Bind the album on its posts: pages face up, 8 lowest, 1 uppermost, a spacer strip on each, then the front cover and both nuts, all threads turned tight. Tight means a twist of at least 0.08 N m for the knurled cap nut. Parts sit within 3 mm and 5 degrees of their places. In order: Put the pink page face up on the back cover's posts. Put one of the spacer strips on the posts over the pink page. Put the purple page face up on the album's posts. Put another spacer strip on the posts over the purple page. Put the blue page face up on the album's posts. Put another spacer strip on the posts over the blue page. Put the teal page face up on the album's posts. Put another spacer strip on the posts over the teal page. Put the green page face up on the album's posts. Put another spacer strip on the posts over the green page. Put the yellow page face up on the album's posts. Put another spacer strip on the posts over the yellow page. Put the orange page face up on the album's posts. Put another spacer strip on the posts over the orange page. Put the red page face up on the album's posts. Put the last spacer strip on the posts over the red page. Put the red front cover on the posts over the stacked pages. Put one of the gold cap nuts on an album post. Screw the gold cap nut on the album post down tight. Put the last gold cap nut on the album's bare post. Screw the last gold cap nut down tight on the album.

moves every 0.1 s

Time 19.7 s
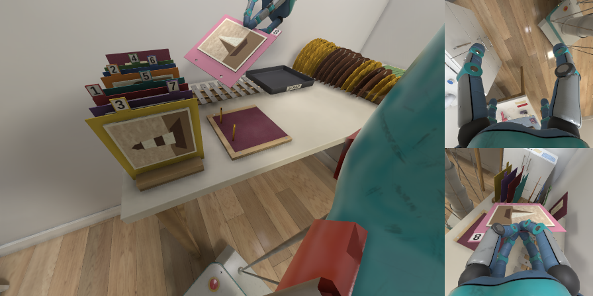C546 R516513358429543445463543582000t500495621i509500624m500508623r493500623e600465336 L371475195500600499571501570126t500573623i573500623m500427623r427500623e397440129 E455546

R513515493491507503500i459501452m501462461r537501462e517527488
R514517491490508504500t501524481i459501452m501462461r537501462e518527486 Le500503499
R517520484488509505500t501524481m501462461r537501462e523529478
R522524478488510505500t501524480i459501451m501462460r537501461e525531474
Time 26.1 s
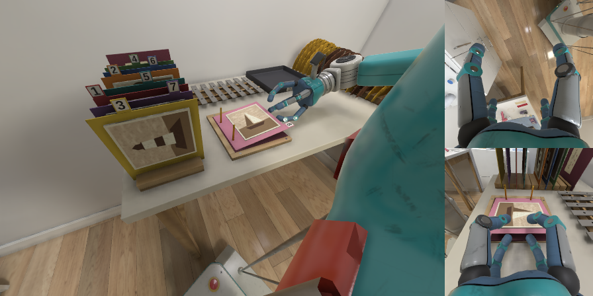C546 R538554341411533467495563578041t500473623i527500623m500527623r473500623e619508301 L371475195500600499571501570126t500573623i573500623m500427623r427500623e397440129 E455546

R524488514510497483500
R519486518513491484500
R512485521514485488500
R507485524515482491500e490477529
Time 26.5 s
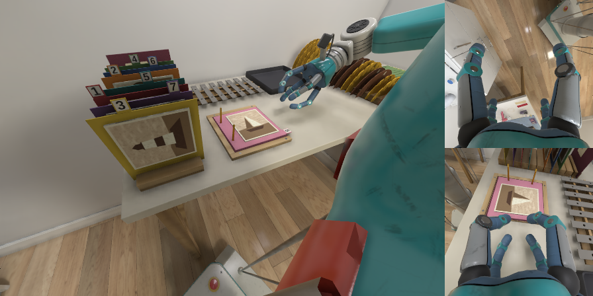C546 R547549349426557465497548587041t500473623i527500623m500527623r473500623e622494309 L371475195500600499571501570126t500573623i573500623m500427623r427500623e397440129 E455546

R503485525515481493500
R500486525514481493500
R498488525514480493500
R495489526514480493500
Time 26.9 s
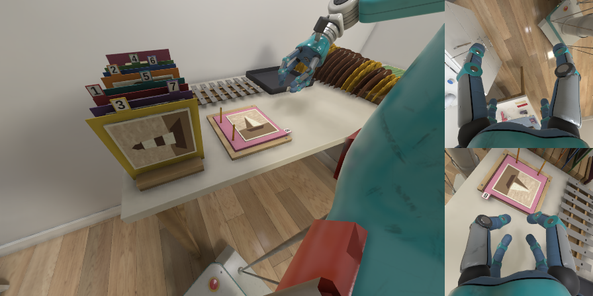C546 R548544358441571461478532592041t500473623i527500623m500527623r473500623e615487321 L371475195500600499571501570126t500573623i573500623m500427623r427500623e397440129 E455546

R492490527515481493500
R489491528515481493500
R488492528515480493500
R487494527514480493500
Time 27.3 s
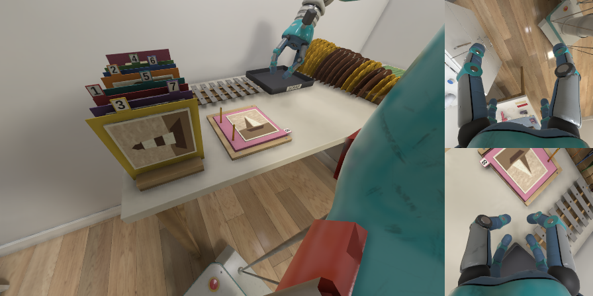C546 R544541372464586465449514585041t500473623i527500623m500527623r473500623e603486332 L371475195500600499571501570126t500573623i573500623m500427623r427500623e397440129 E455546

R487497527514481493500
R487499525515481493500
R487502523515480494500
R487506521515480494500
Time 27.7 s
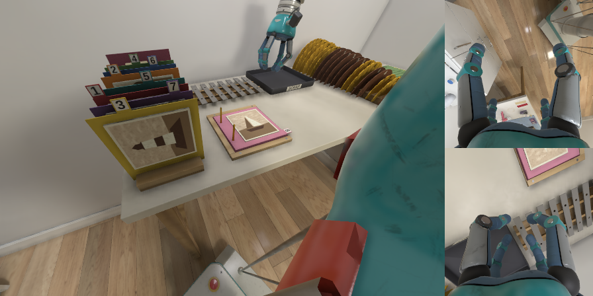C546 R539541382480595475430504571041t500473623i527500623m500527623r473500623e592486339 L371475195500600499571501570126t500573623i573500623m500427623r427500623e397440129 E455546

R488509520515481493500
R490512518514482493500
R491514516512483494500
R493516512510487495500
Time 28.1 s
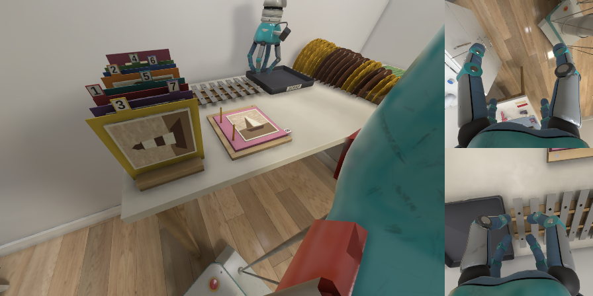C546 R534547392496600494411499546041t500473623i527500623m500527623r473500623e584488342 L371475195500600499571501570126t500573623i573500623m500427623r427500623e397440129 E455546

R495516507507491497500
R498509503
R500502500501499500500
hold
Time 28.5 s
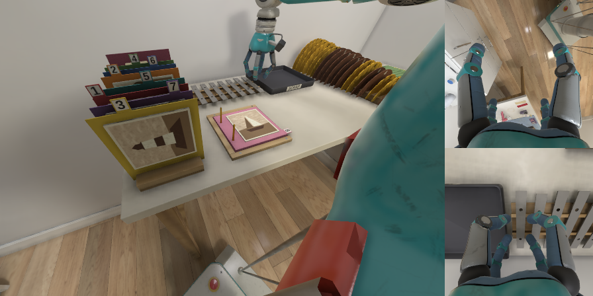C546 R532552395499600500408499538041t500473623i527500623m500527623r473500623e582490342 L371475195500600499571501570126t500573623i573500623m500427623r427500623e397440129 E455546

hold
R500505499
R499511498
R499514498499500500500
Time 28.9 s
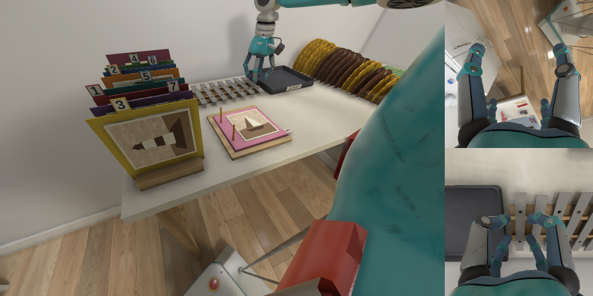C546 R532555394499600500408499538041t500473623i527500623m500527623r473500623e582492341 L371475195500600499571501570126t500573623i573500623m500427623r427500623e397440129 E455546

R500513499
R500510499
R500507499
R500505500
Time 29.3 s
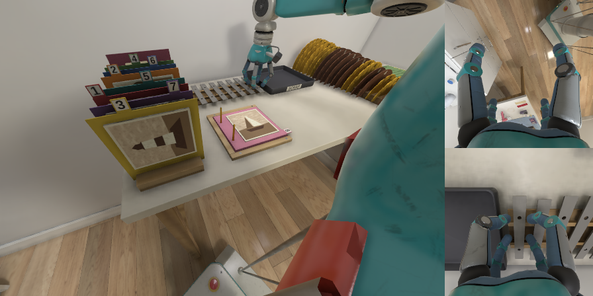C546 R532560394499600499407499538041t500473623i527500623m500527623r473500623e580494341 L371475195500600499571501570126t500573623i573500623m500427623r427500623e397440129 E455546

R500504500
R500503499
R500501499
hold
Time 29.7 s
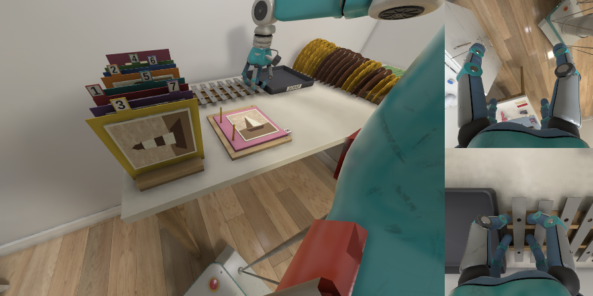C546 R532561394499600499408499538041t500473623i527500623m500527623r473500623e580495341 L371475195500600499571501570126t500573623i573500623m500427623r427500623e397440129 E455546

Rr501500501
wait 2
Rt500505500i494500500m500494500r506500500
hold
Rt500505500i494500500m500494500
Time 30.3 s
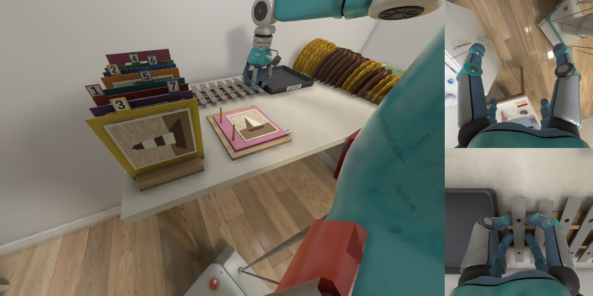C546 R532561394499600499408500538034t500477623i523500624m500524624r477500624e580495341 L371475195500600499571501570126t500573623i573500623m500427623r427500623e397440129 E455546

Rt500503499i496500498m500496498r505500498
Rt500505498i493500497m500493497r508500497
Rt500504498
hold
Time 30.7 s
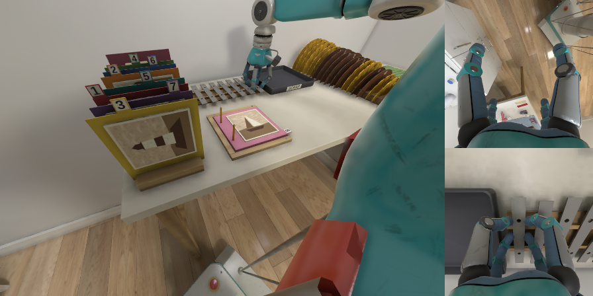C546 R532561394499600499408500538029t500479623i521500623m500522623r480500623e580495341 L371475195500600499571501570126t500573623i573500623m500427623r427500623e397440129 E455546

Rm500495498
hold
hold
R500491499
R499482497
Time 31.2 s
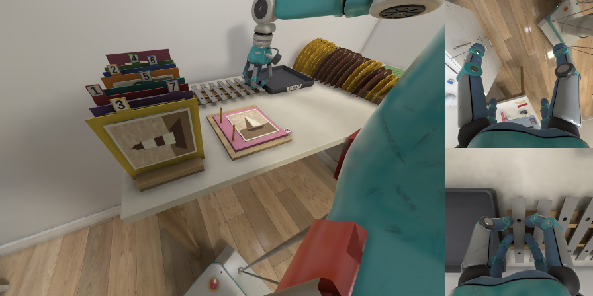C546 R532559394499600499408499538029t500479623i521500623m500521623r480500623e580495341 L371475195500600499571501570126t500573623i573500623m500427623r427500623e397440129 E455546

R494473488500501499500
R488467477499501499500
R484465467
R482465461499500500500e509485501
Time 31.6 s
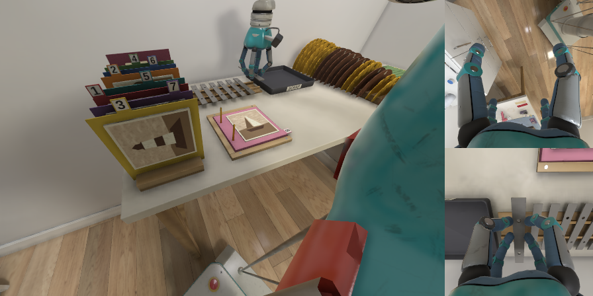C546 R526546383500600499408501539029t500479623i521500623m500521623r480500623e584490341 L371475195500600499571501570126t500573623i573500623m500427623r427500623e397440129 E455546

R481469457e506488501
R480475454499500500500e503493501
R481481450
R482486448
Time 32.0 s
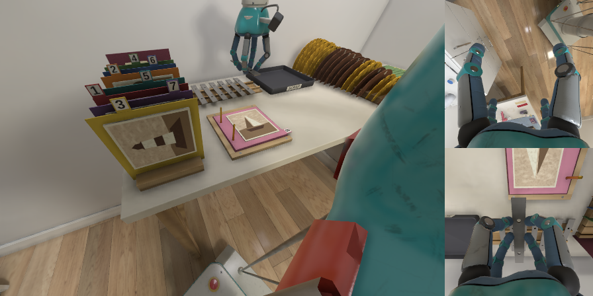C546 R517535362501600498408501539029t500479623i521500623m500521623r480500623e586486341 L371475195500600499571501570126t500573623i573500623m500427623r427500623e397440129 E455546

R483493448
R483500447500499501500
R484508447
R485515449
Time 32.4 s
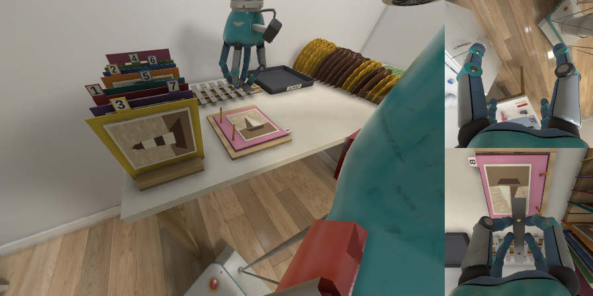C546 R510537339500600499407501538029t500479623i521500623m500521623r480500623e583490341 L371475195500600499571501570126t500573623i573500623m500427623r427500623e397440129 E455546

R487519454500500500500
R488520459
R492517470
R495513481
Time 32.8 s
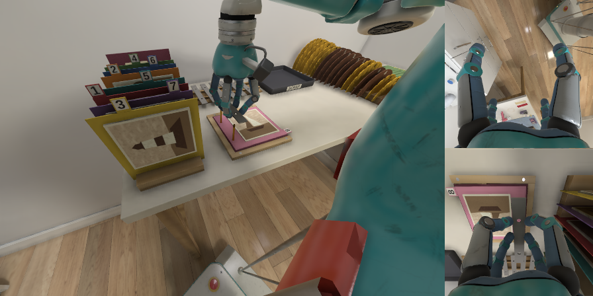C546 R506546324500600499407501538029t500479623i521500623m500521623r480500623e576500340 L371475195500600499571501570126t500573623i573500623m500427623r427500623e397440129 E455546

R498507491
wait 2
R500499500
hold
R501501499501500501500
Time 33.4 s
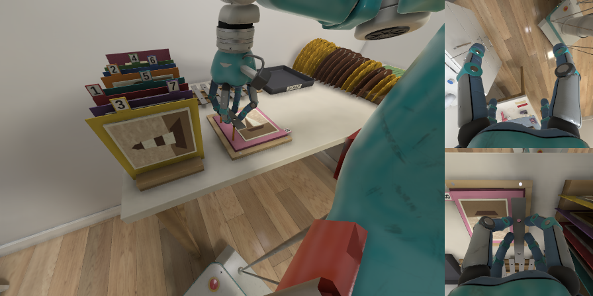C546 R505547322500600499407501538029t500479623i521500623m500521623r480500623e575502339 L371475195500600499571501570126t500573623i573500623m500427623r427500623e397440129 E455546

R501502499
R501503499
R500503499
R500503500
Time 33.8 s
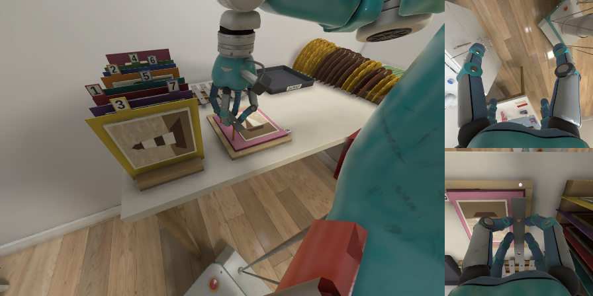C546 R505549322499600500407500538029t500479623i521500623m500521623r480500623e576503338 L371475195500600499571501570126t500573623i573500623m500427623r427500623e397440129 E455546

R500502500
R500502500
R500502499
R501502499
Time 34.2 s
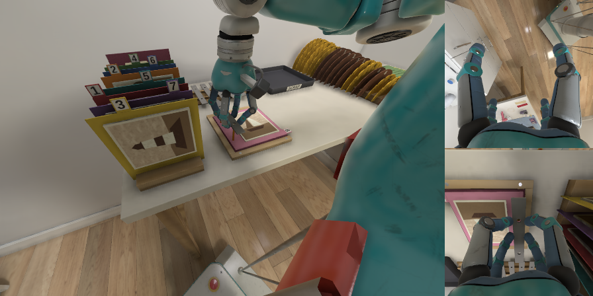C546 R505550322499600500407500538029t500479623i521500623m500521623r480500623e576504338 L371475195500600499571501570126t500573623i573500623m500427623r427500623e397440129 E455546

R501502500
R501502500
hold
R501500499
